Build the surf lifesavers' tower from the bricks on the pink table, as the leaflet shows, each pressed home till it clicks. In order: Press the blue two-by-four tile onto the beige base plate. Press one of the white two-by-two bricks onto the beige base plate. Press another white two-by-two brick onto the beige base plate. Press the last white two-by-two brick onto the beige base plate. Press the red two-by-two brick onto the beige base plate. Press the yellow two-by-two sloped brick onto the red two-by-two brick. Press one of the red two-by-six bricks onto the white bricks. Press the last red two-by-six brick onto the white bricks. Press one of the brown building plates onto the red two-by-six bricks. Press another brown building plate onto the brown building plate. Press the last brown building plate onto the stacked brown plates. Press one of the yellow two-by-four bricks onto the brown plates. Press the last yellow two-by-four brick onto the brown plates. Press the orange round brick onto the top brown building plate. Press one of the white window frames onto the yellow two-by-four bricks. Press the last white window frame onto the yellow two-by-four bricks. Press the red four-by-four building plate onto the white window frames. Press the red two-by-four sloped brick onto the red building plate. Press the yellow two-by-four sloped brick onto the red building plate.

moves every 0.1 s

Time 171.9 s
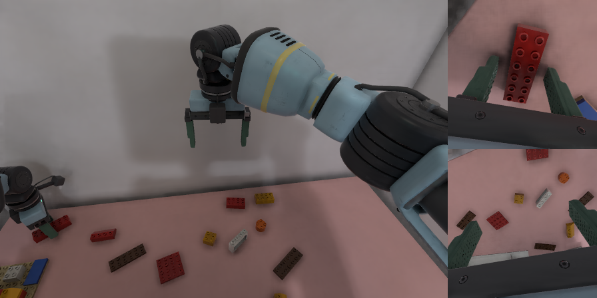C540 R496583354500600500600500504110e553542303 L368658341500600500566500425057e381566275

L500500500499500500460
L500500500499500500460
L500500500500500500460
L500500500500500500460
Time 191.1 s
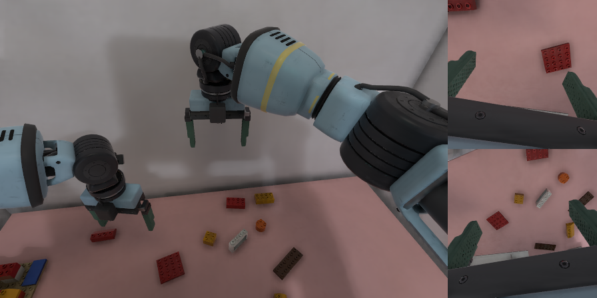C540 R496583354500600500600500504110e553542303 L444624323500600499599500489109e384545280

L550492480500505499500e524496518
L548492477500505499500e525495517
L548491473500504500500
L548492469500504500500
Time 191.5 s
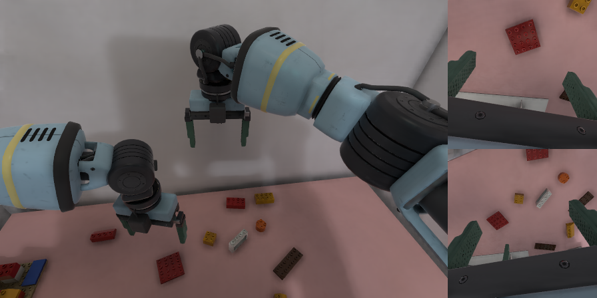C540 R496583354500600500600500504110e553542303 L465620313500600500599500483109e395543288

L548490465500505500500
L547491461500505500500e536494516
L546491457500504500500e539493515
L545492454500504500500e542495513
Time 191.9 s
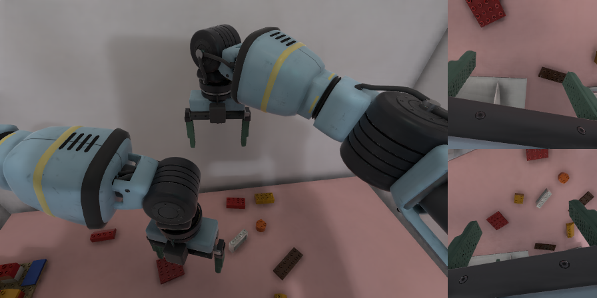C540 R496583354500600500600500504110e553542303 L485616296500600500597500476109e411540295

L542497453499504499500e545499511
L539505454499504499500
L530520461499503500500
L522533471500503500500
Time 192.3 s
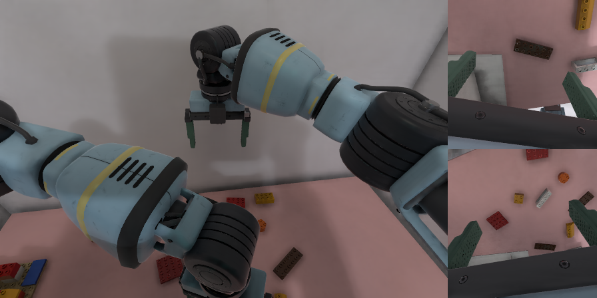C540 R496583354500600500600500504110e552542303 L501618278500600500596500471109e430542299

L515548480
L510555487
L506555490e516535498
L505549492e514530496
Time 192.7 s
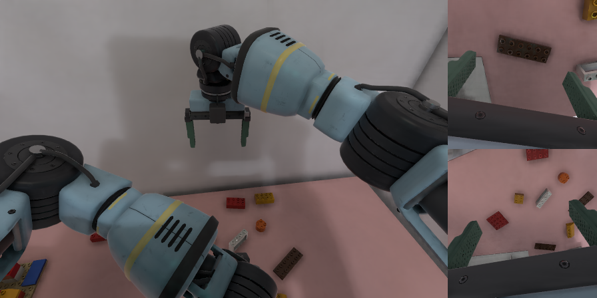C540 R496583354500600500600500504110e553542303 L506640271500600500595500470109e440557299

L504537494500501500500
L502523496
L501511499
L500503500
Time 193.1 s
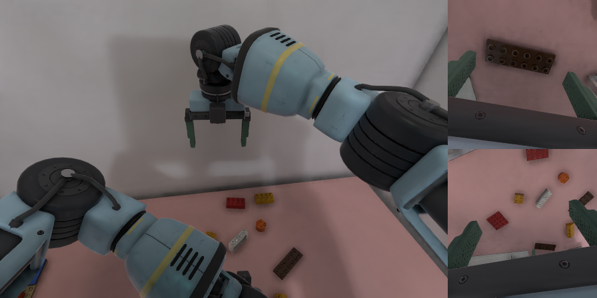C540 R496583354500600500600500504110e553542303 L508651269500600499595500469109e443565298

hold
hold
L499504501
L497509501500501500500
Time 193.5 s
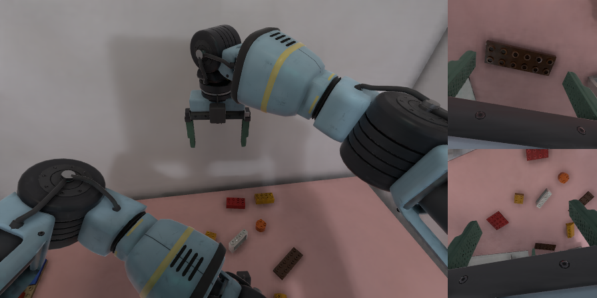C540 R496583354500600500600500504110e553542303 L507653269500600500595500468109e442565298

L497514501
L499516501
L500514500
L500509500
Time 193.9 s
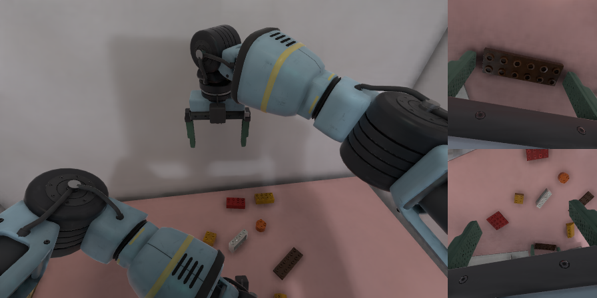C540 R496583354500600500600500504110e553542303 L507659269500600500595500468109e442569297

L500505500
hold
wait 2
L500500500500500500460
L500500500500500500460
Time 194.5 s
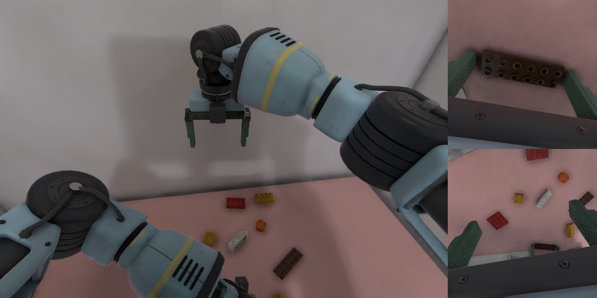C540 R496583354500600500600500504110e553542303 L507659269500600500595500468109e442570296

L500500500500500500460
L500500500500500500460
L500500500500500500490
L500500500500500500490
L500498500500500500490
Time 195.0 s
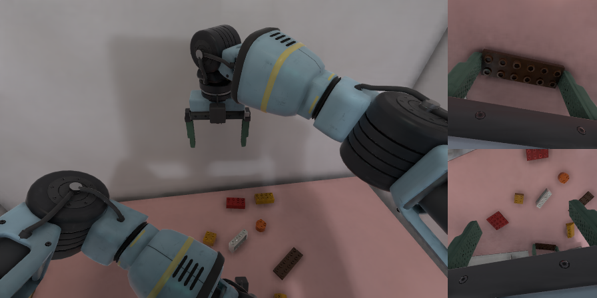C540 R496583354500600500600500504110e553542303 L507659269500600500595500468095e442570296

L500495500
L500488500e499489503
L499479500e498483504
L499467501e495477505
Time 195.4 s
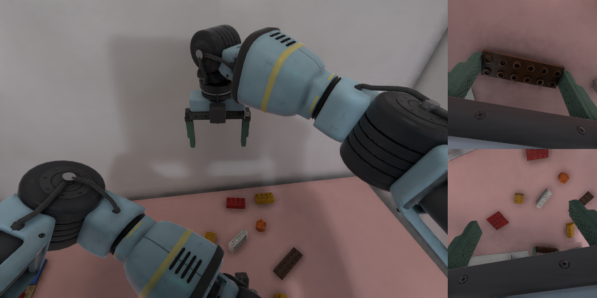C540 R496583354500600500600500504110e553542303 L506653269500600500595500468095e442566297

L498457502500501500500e492471506
L498448504e490466505
L497443504499501500500e488463504
L495443508499501500500e486462501
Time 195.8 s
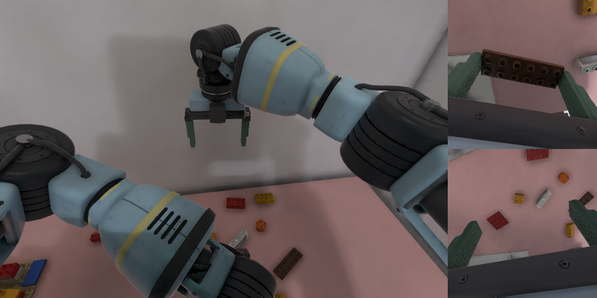C540 R496583354500600500600500504110e553542303 L506633271501600500594499467095e438552299

L491448514500503500500
L484459525500505500500
L474475536500506500500
L467489546500508500500
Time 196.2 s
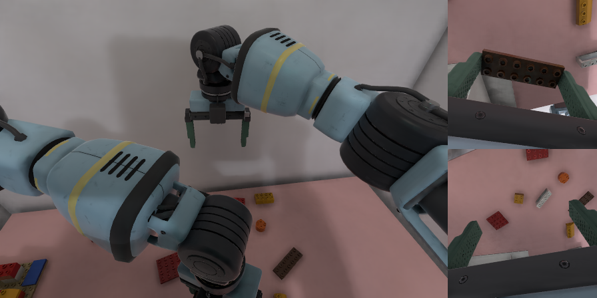C540 R496583354500600500600500504110e552542303 L497615284501600500591499459095e425541298

L461501551500509501500
L458507550500510501500e459501489
L456509547500511500500e462502487
L455509543501511500500e464504486
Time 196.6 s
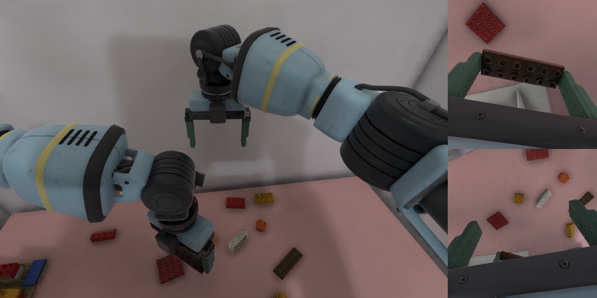C540 R496583354500600500600500504110e553542303 L479618304501600499584499446095e407541293

L455510538501510500500e468505486
L454511534501510500500e471506486
L454509530500511500500e473505485
L453509526500511500500e474505484
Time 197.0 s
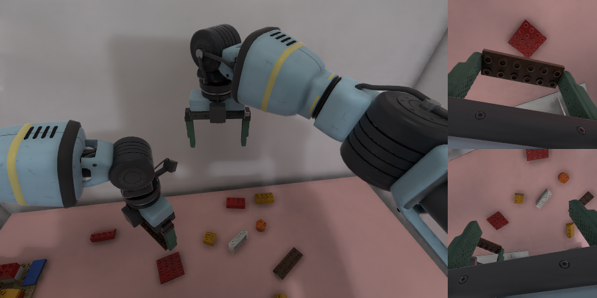C540 R496583354500600500600500504110e553542303 L459622318501600499575498433095e394543287

L452510522501510500500e476505484
L451511518501510501500e476505483
L450509515501511501500e477505482
L449509510500511500500e477505480
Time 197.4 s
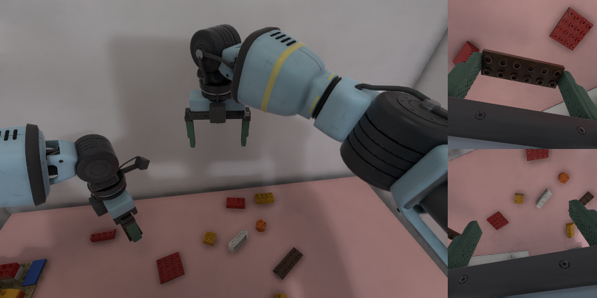C540 R496583354500600500600500504110e553542303 L438626326501600499563499422095e383546279

L449510506500510500500e477505479
L448510502500510500500e477504477
L447510498500511500500e477504475
L447508494501511500500e477503472
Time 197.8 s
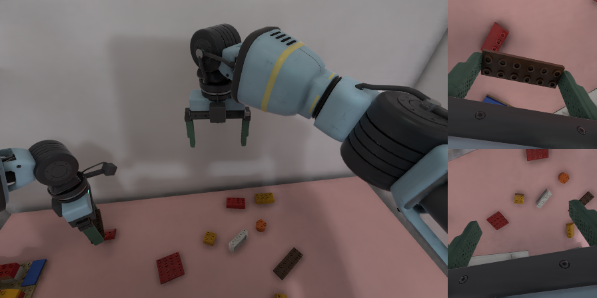C540 R496583354500600500600500504110e553542303 L416630326501600499550499414095e373547269

L445510489501510501500e477504469
L444510485500510501500e478503467
L444510481500511501500e480503467
L443510477500511500500e480503462
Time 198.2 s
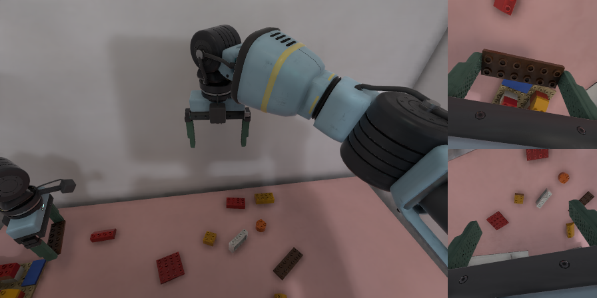C540 R496583354500600500600500504110e553542303 L392634319500600499536499407095e364549256

L443509474500510500500e482503461
L442510470500510500500e484503460
L442511467500510501500e486504459
L449511468500509501500e490503465
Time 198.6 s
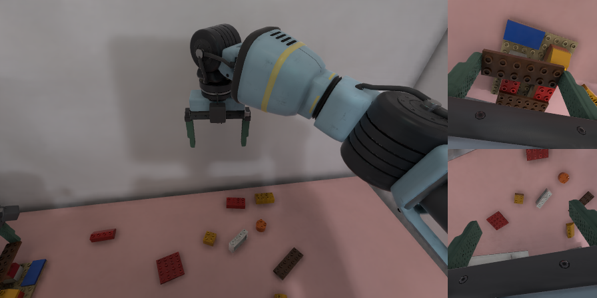C540 R496583353500600500600500504110e553542303 L370638308501600499524499403095e357550239

L458514472500507500500
L472513481500505500500
L485512489
L495507496
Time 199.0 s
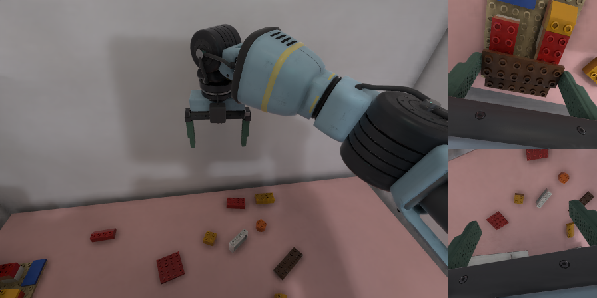C540 R496583354500600500600500504110e553542303 L357644299501600499516499401095e355552231

hold
hold
L500500500500501500500
hold
hold
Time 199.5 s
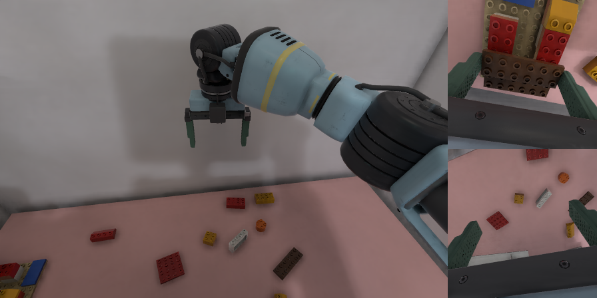C540 R496583354500600500600500504110e553542303 L357644298500600499515499401095e355552231

L501502500
L502505500500500501500
L501507500
L500507500
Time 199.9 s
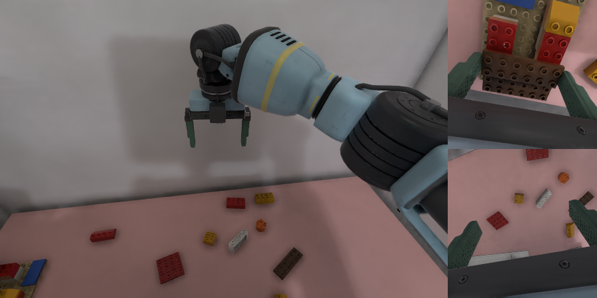C540 R496583354500600500600500504110e553542303 L357645298500600499515499401095e355552232

L498506501
L497504501
L498502499
L500501497
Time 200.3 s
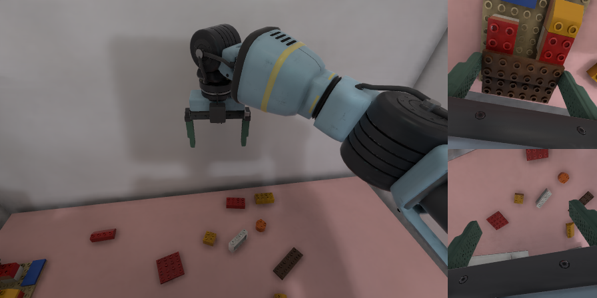C540 R496583354500600500600500504110e553542303 L356647299500600499515499401095e356552233

L500502498
L499504502
L499510503
L499516502
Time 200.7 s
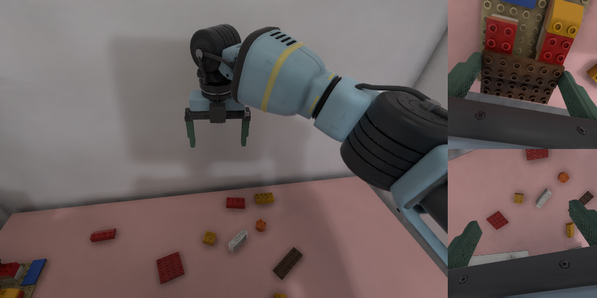C540 R496583354500600500600500504110e552542303 L356648299500600499515499401095e355553234

L500516500498500499500
L500514499
L500514497500501500500
L500512497503501501500
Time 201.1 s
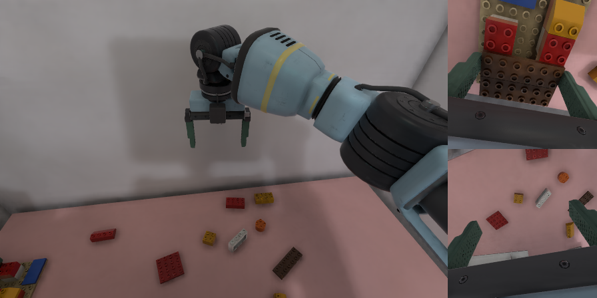C540 R496583354500600500600500504110e552542303 L356649299500600498515498401095e355553235

L500508498
L501502498500501499500
L501500498
L501500498498500499500
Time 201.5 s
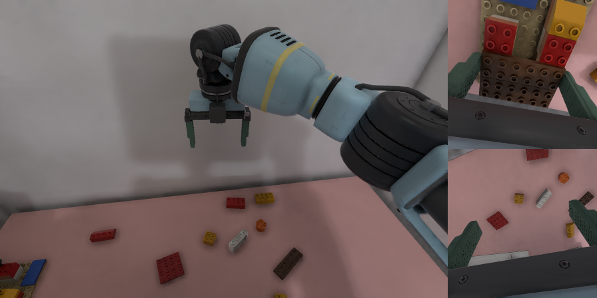C540 R496583353500600500600500504110e553542303 L357649298499600500514500401095e356553232

hold
hold
hold
hold
L500501500499500499515
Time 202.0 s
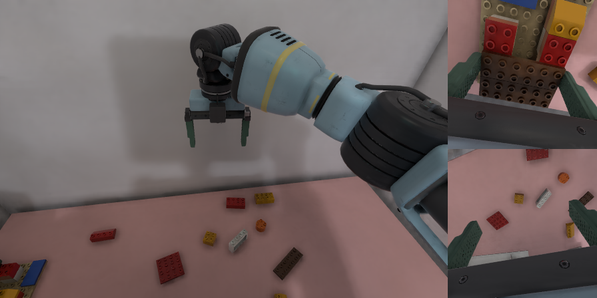C540 R496583354500600500600500504110e553542303 L357649298499600500515500401095e356553233

hold
hold
L500500500
R503500500 L500498500
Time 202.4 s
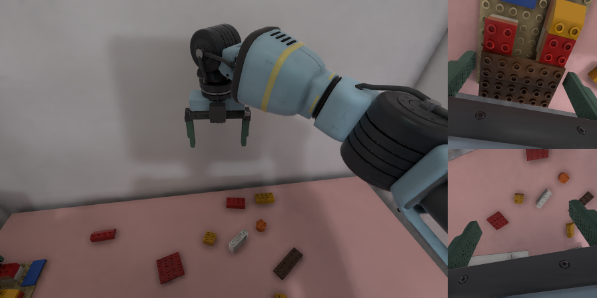C540 R496583354500600500600500504110e553542303 L357649298500600499515499401110e356553233

R509500500 L500495500
R519500500 L501490500
R530499499 L501485500
R537499499 L505482502500501500500
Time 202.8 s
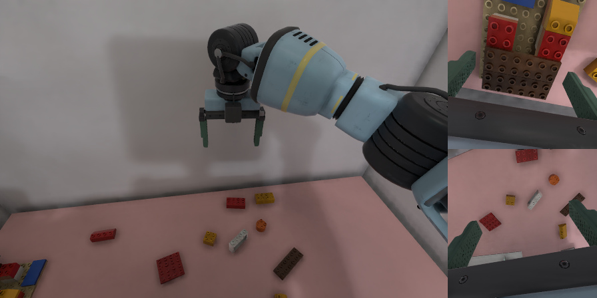C540 R506582353500600500600500504110e561543303 L357644298500600499515499401110e355552231

R538499499 L512482504500503500500
R532499500 L519487507501505500500
R523500500 L526494510501506500500
R513500499 L526501510500506500500
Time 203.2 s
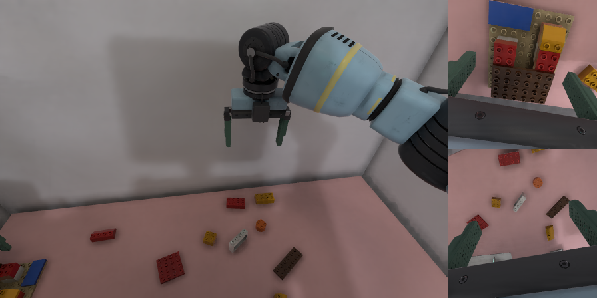C540 R517582353500600500600500504110e574544303 L366640302500600500507500400110e355551232

L519505507500505500500
R501500500 L511505504e502498508
hold
L501500501
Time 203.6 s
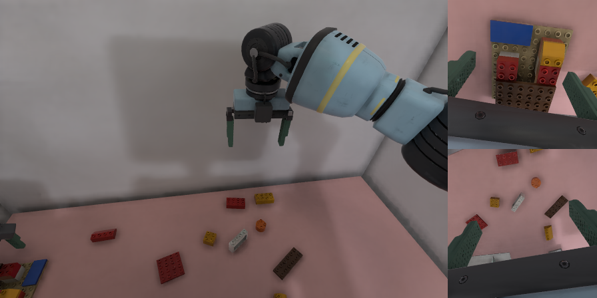C540 R518582354500600500600500504110e575544303 L370642303500600500504500400110e356552236

hold
hold
B500499500
B500495498
B499489496
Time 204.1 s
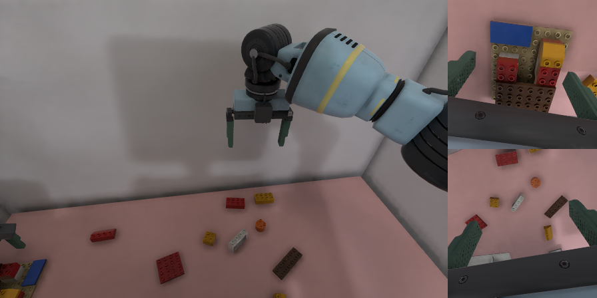C540 R518583353500600500600500504110e575544303 L370642304500600500504500400110e357552236

B498483495
B498478494
B498473492
B497469490
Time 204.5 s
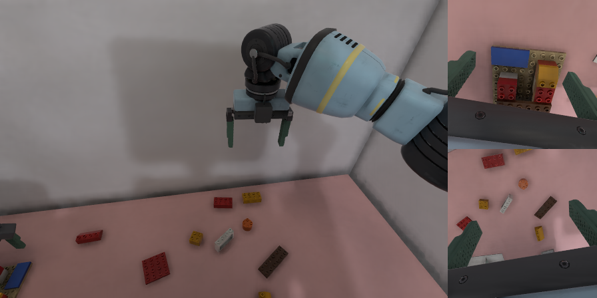C540 R518582354500600500600500504110e575544303 L370642304500600500504500400110e357552236

B497467489
B496465489
B496464489
B497464489
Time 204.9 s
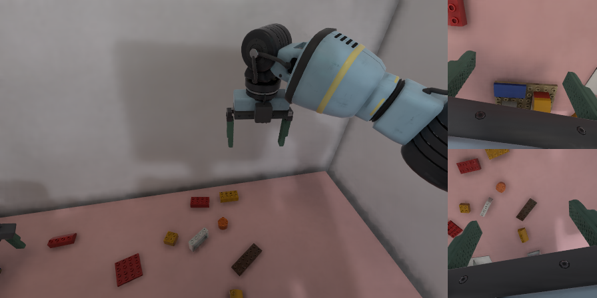C540 R518583353500600500600500504110e575544303 L370642303500600500504500400110e356552236

B497465489
B497467489
B497469490
B497473491
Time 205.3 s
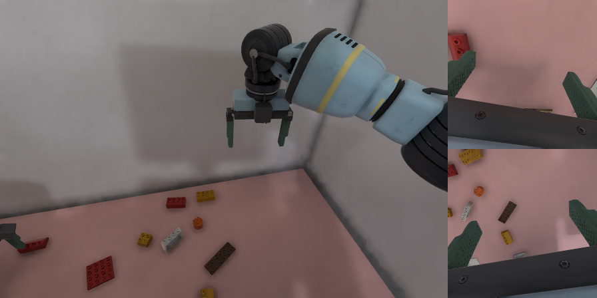C540 R518583353500600500600500504110e575544303 L370642303500600500504500400110e356552236

B498477493
B499482494
B499488496
B499494498
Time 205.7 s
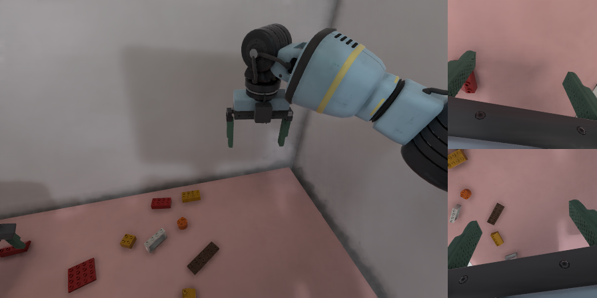C540 R518583353500600500600500504110e574544303 L370641303500600500504500400110e356552236

hold
hold
hold
hold
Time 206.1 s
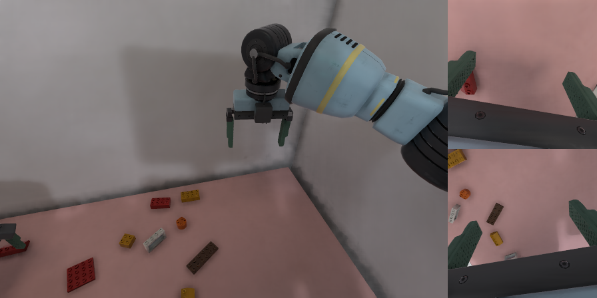C540 R518583353500600500600500504110e575544303 L370642303500600500504500400110e356552236

hold
hold
hold
L507500501500501500500
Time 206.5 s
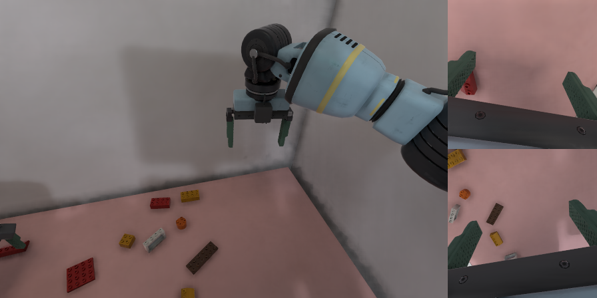C540 R518583353500600500600500504110e575544303 L370642303500600500504500400110e356552236

L517501502500503500500
L531502505500506500500
L542502507500508500500
L552502508500510500500
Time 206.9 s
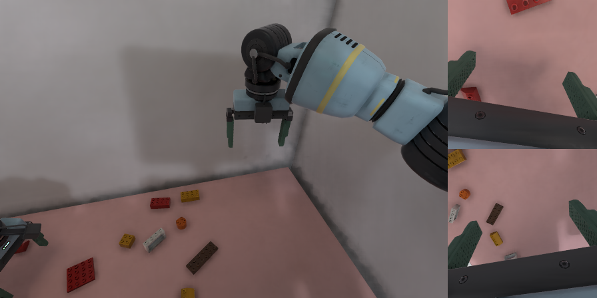C540 R518583353500600500600500504110e575544303 L385642306500600500495500400110e358552241

L556503508500512500500e511500530
L558503508500512500500e515499536
L559503509500511500500
L559503508500511500500
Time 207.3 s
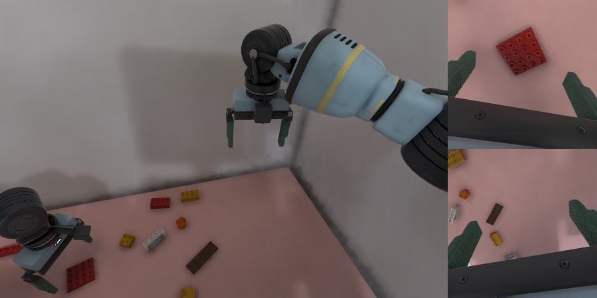C540 R518583353500600500600500504110e575544303 L410644309500600500477500403110e364553255

L559502508500512500500
L558503508500512500500
L558503509500511500500e532504539
L559503509500511499500e536504538
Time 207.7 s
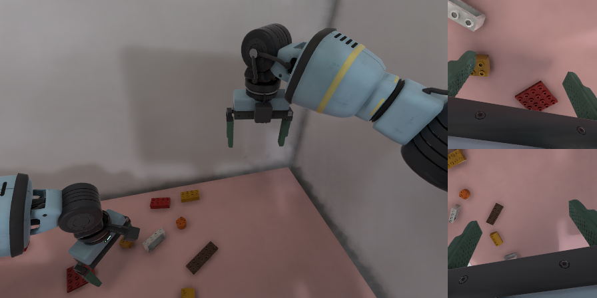C540 R518583354500600500600500504110e575544303 L435645313499600500461500408110e376555272

L559503509500511499500e539505536
L558505508500511500500
L558506509500512500500
L558508509500512500500
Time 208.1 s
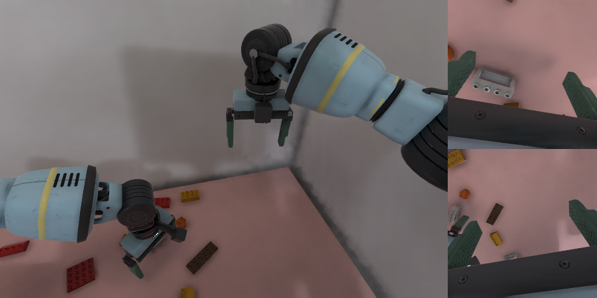C540 R518583353500600500600500504110e575544303 L460647316500600500446499416110e394558286

L557510508500511500500e549510523
L553510507500510499500e547509519
L547509507501509499500
L534507505501507500500
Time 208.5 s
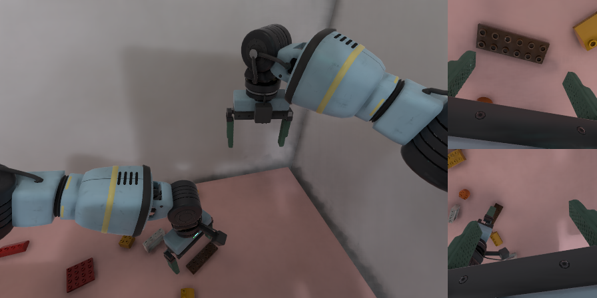C540 R518583353500600500600500504110e575544303 L481651319500600500434500425110e413563295

L522503503500504500500
L510501501
hold
hold
L500505500500501500500
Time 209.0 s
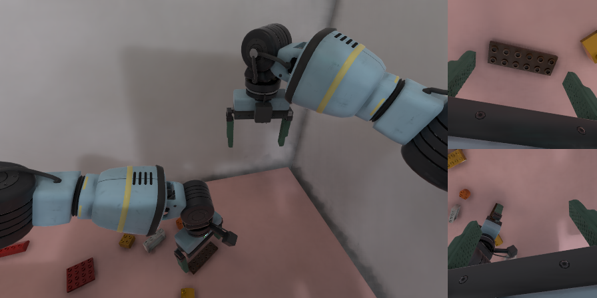C540 R518582353500600500600500504110e575544303 L485652320500600499433499426110e419565296

L500510500
L500515500
L500517501
L500515500
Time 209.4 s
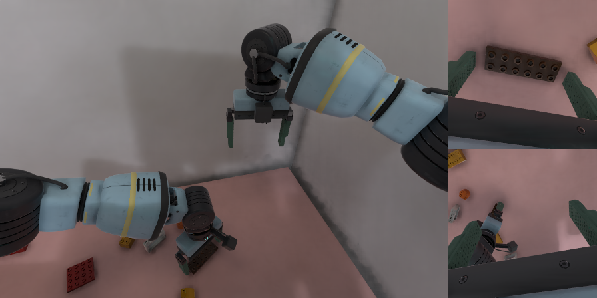C540 R518583353500600500600500504110e575544303 L485656320500600499432499427110e421568295

L500510500
hold
L500501500
hold
hold
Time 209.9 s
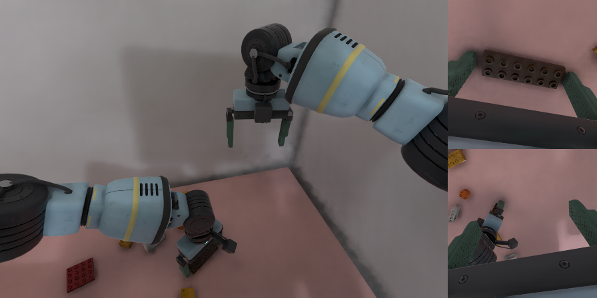C540 R518583353500600500600500504110e575544303 L485660320500600499432499427110e421570295

L500500500500500500460
L500500500500500500460
L500500500500500500460
L500500500500500500460
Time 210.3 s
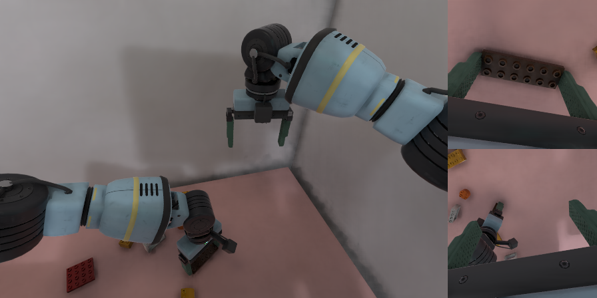C540 R518583353500600500600500504110e575544303 L486660320500600499432499427095e421570295

L500500500500500500490
L500500500500500500490
L500498500500500500490
L499495500
L495490499500499500500
L487485497500498500500e485487500
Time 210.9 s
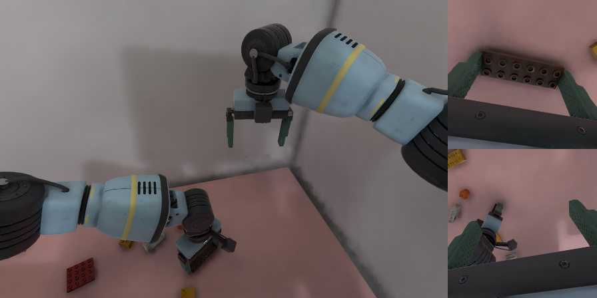C540 R518583353500600500600500504110e575544303 L485658320500600499432499426095e420569295

L474482495500496500500e472483496
L459482492499494500500e459483490
L448483489499492500500e450484484
L442485488500490500500e447484478
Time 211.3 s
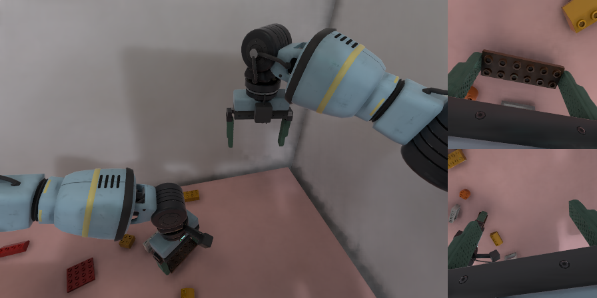C540 R518583354500600500600500504110e575544303 L469650317500600499439500421095e404562291

L438487488500490500500e446485472
L438489488499490500500e449487468
L437494486499490500500e452490464
L437496487500490500500
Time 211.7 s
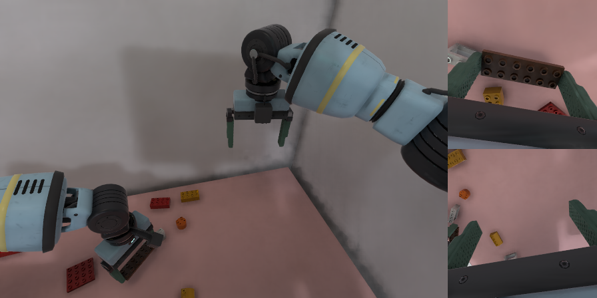C540 R518583353500600500600500504110e575544303 L442646311501600499452500413095e381556277

L437497488500490501500
L436499487500490501500
L436499487500490500500
L437499487500490500500e474494455
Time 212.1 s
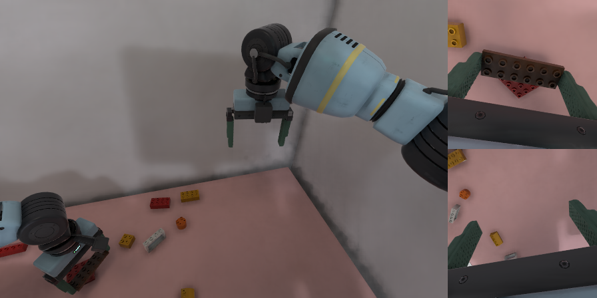C540 R518582353500600500600500504110e575544303 L415645306501600500465500406095e365554258

L437499487500490501500e478493456
L436499488500489501500e482495458
L436499487499489500500e486498461
L437498488500490500500
